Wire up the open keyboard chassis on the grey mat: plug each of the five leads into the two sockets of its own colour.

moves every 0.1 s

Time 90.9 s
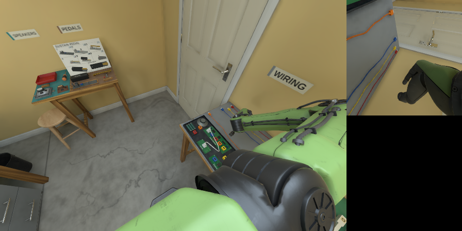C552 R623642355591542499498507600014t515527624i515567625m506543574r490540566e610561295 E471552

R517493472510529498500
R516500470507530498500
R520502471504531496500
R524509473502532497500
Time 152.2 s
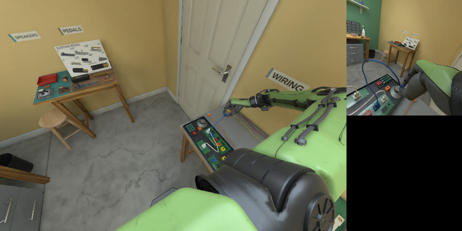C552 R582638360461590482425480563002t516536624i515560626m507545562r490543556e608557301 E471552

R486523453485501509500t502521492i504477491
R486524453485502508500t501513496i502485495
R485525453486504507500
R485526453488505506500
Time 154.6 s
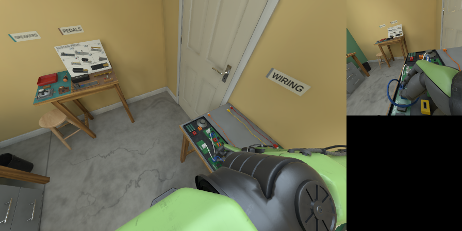C552 R565670307434568468459503591003t514535625i516561627m507545562r490543556e616576268 E471552

hold
hold
hold
R500502500501501499500
R500503501
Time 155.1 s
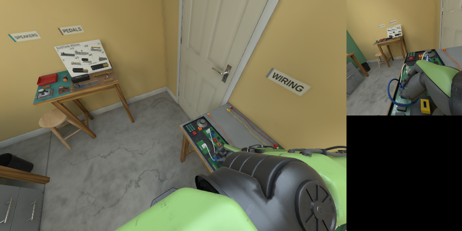C552 R565671307434569469460503592003t515535625i516561627m507545562r490543556e616576267 E471552

R500503500501501499500
R500504499501501499500t501516494i503481493
R500504499501501499500t501519493i504479492
R500503499t501521492i504476490
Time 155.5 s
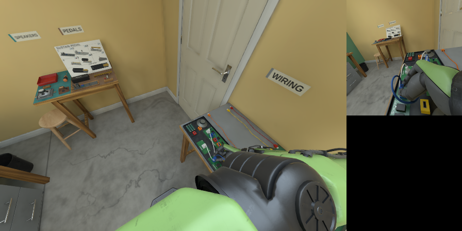C552 R565672308434570471461502592002t518536624i517561627m507545562r490543556e616577266 E471552

R501502499500501499500t500523491i503473489
R501502498t501525490i502471487
R501502497t501527489i503470487
R500501497
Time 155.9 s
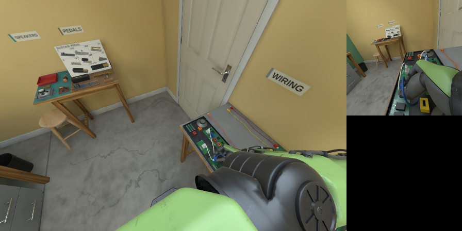C552 R565672308434570472462502592002t517536624i515560626m507545562r490543556e616577266 E471552

R499501498
hold
R499501499
R500501499500500499500
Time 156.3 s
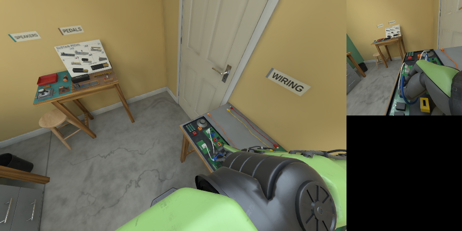C552 R565672308434570472462502592002t518537624i515561627m507545562r490543556e616578266 E471552

hold
Rt500525489i506470486
hold
hold
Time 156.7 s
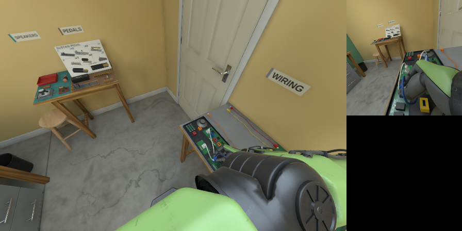C552 R565673308435570472462502592002t518536624i515560626m507545562r490543556e616577266 E471552

hold
hold
R500500499
R500499500500500500500
R500498500500499500500
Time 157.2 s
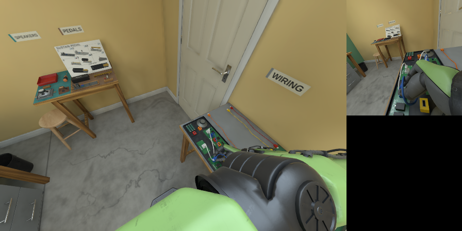C552 R565672308434570471462502592002t518536624i515560626m507545562r490543556e616577266 E471552

R500497500499499501500t499526489
hold
hold
Rt499520493i504477491
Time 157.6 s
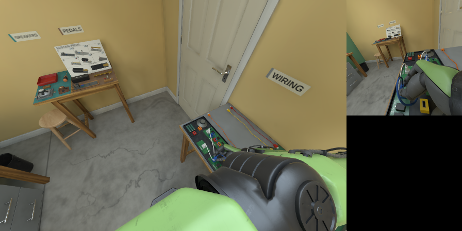C552 R565672308434569470461502592002t515536624i515560626m507545562r490543556e616577267 E471552

Rt499513496i503484495
Rt500515495i503483494
Rt502518494i504480493
Rt502521492i503478491
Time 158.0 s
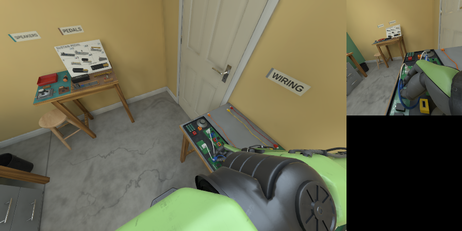C552 R565672308434569470461502592003t514535625i517560627m507545562r490543556e616577267 E471552

Rt503523491i503475490
Rt503526490i505473489
Rt504528488i506471487
hold
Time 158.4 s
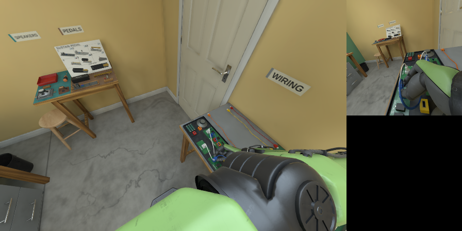C552 R565671308434569470461502592002t514535625i515560626m507545562r490543556e616577267 E471552

hold
hold
R499498502499494493500
R499498503498489487500
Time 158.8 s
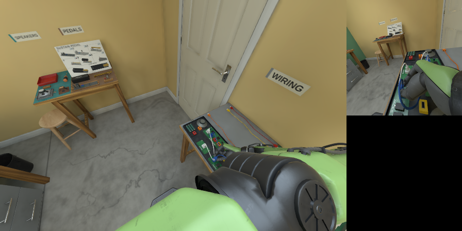C552 R565671309440573466456506590002t514535625i515560626m507545562r490543556e616575270 E471552

R498500503499492489500t505524490i505475489
R499502501500498495500t504517494i503482493
R500502499501500498500t503515495i503484494
R500503498501501498500t501519494i503482494
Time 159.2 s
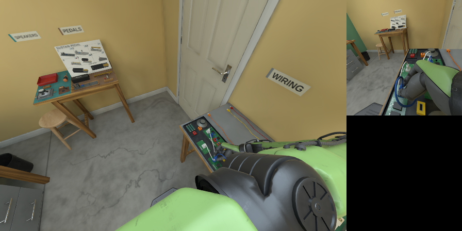C552 R565672309448577463453509588003t517535625i516560626m507545562r490543556e616570276 E471552

Rt501521492i504479492
R499502500500501499500t500524491i504476491
R500502500t500525490i504473489
R501502498t501527489i503471487
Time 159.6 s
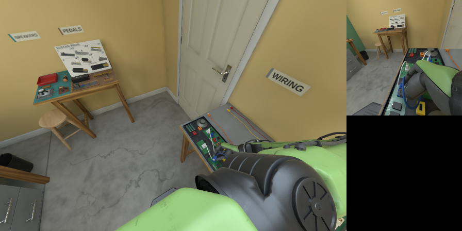C552 R566673309448578464454510588002t517536624i518561627m507545562r490543556e616570275 E471552

Ri502470486
R501502496
R499502497
R498501498501500499500
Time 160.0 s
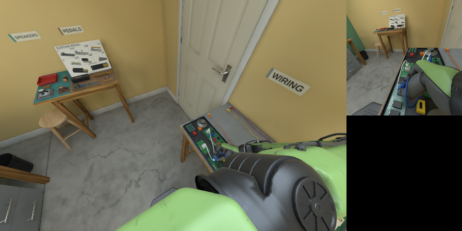C552 R565673308449578464454510588002t517536625i516560627m507545562r490543556e616571275 E471552

Rt500523491i504474489
R500500500t500521492i504476490
Rt500523491i503474489
R500501499t501526489i503472487
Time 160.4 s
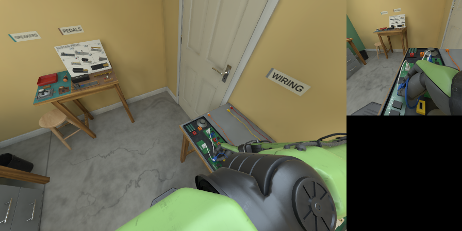C552 R565673308449578464454510588002t517536625i518560627m507545562r490543556e616571275 E471552

Rt501527489i503471487
hold
hold
hold
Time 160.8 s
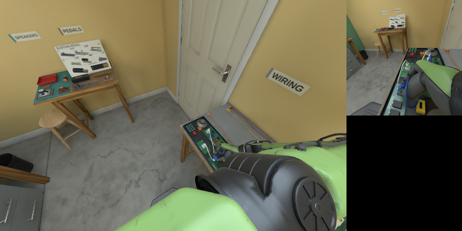C552 R566673308449578465454510588002t516536625i517560627m507545562r490543556e616571275 E471552

R500500500
R500499500499500501500
R500498500
R500497500499499501500
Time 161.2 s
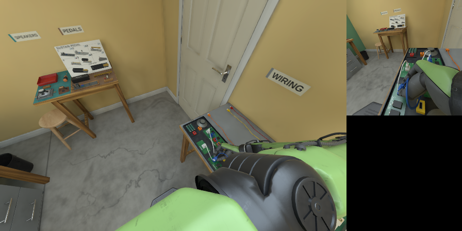C552 R566673308448577463453510588002t515536625i517560627m507545562r490543556e616570275 E471552

hold
hold
Rt502520493i502477491
Rt502513496i501484495
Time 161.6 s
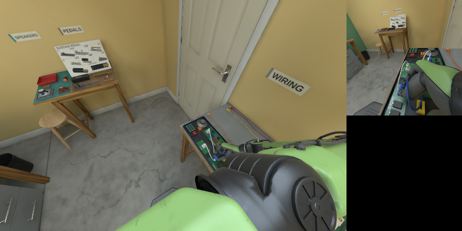C552 R566672308448577463453510587003t514535625i515560626m507545562r490543556e616570276 E471552

hold
hold
R498499503504492496500t502515495
R497498505507486491500
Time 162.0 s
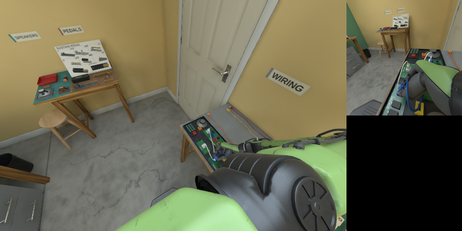C552 R565672309454580462447509584003t514535625i516560627m507545562r490543556e616569277 E471552

R497500504505489492500
R498502501502496496500
R499503499501500498500
R500503499501501498500t502517494i503481493
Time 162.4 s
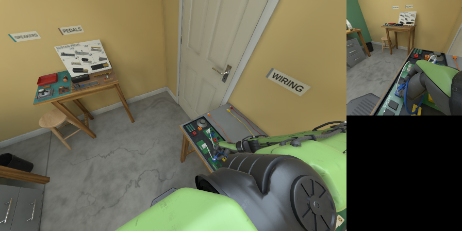C552 R565673310462585463442510581003t514535625i516560627m507545562r490543556e615566282 E471552

R500503500501501498500t502520493i503478492
Rt503522492i503476490
R500502499500501499500t503525491i504474489
R501502498500501500500t503527489i503472487
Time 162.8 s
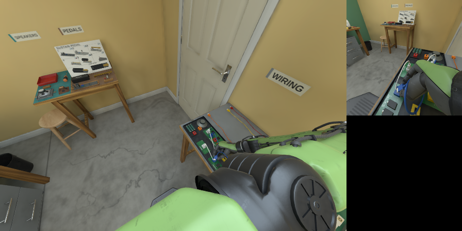C552 R566673310463586463443510581002t512535625i518559627m507545562r490543556e615566282 E471552

R501501496t505528488i501471486
R500501496
R499501498
R498501499
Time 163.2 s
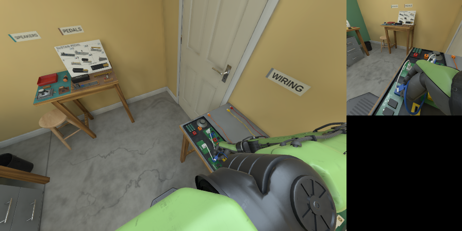C552 R566674310463585464443510582002t511535624i517559626m507545562r490543556e615567281 E471552

R498501499
R499501499
hold
hold
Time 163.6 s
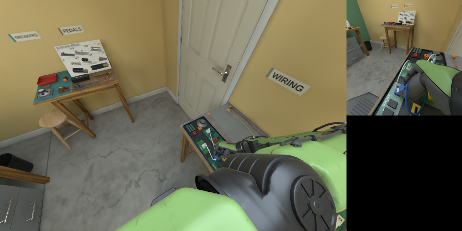C552 R566674310463585464443510582002t510535624i517558626m507545562r490543556e615567281 E471552

hold
R499500499
R499499500
R499497500499500501500
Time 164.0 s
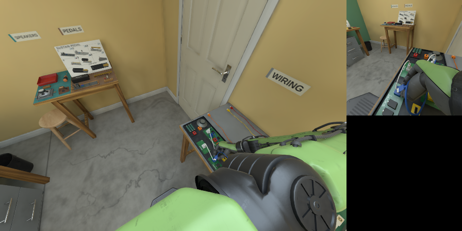C552 R566673310463585463443510581002t510535624i517558626m507545562r490543556e615567281 E471552

R500497500499499502500
R500498499
R500499499500500501500t507525491i503475489
Rt506517495i501482494
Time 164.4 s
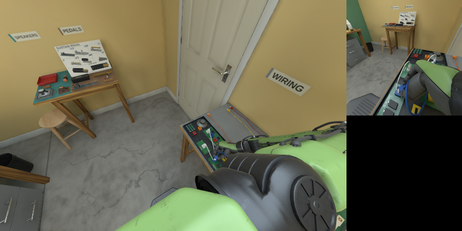C552 R566673310461584462442510581002t510535624i516559626m507545562r490543556e615566282 E471552

Rt506515496i501485495
hold
hold
hold
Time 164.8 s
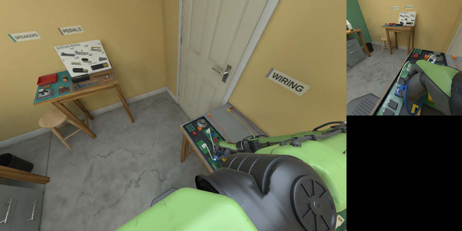C552 R566673310461584462442509581004t512534625i516559627m507545562r490543556e615566282 E471552

R499500501499501499500
R499501502499502498500
R499502502500501498500
R499502501501501498500
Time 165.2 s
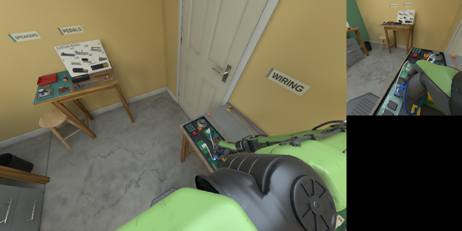C552 R566673310463585463444511582004t513534625i516559626m507545562r490543556e615566282 E471552

R499503500501501498500t504518495i503483494
R499503499501501498500t504520494i503481493
R499503500501501498500t504523492i504478491
R500502500501500498500t504525491i504476490
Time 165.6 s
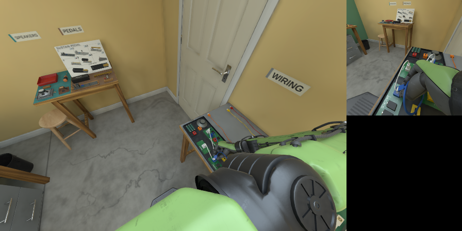C552 R565674311464586464445512583003t513534625i516558626m507545562r490543556e615566282 E471552

Rt505528489i505474488
R502501498500500500500t505530488i504471487
R502501497
R501502497
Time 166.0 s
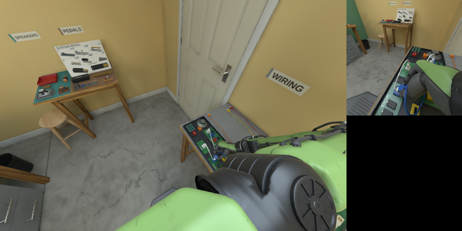C552 R566674310465586464445512583003t512534625i516558626m507545562r490543556e615566282 E471552

hold
R499501499
R499501500501500499500
hold
